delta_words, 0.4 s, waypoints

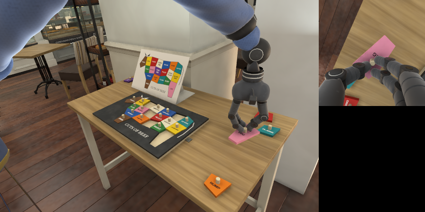R 266 438 578, 1 100 -1, -94 1 35, 2, tips 0 -13 177, 15 14 179, -15 8 177. Base. Camera 529, -5 49 87, 100 10 0

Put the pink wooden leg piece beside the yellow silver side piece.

R left 150 up 2 away 35 ccw 7 tipleft 2 close 2t500504498i500494498m500501500 B500500500
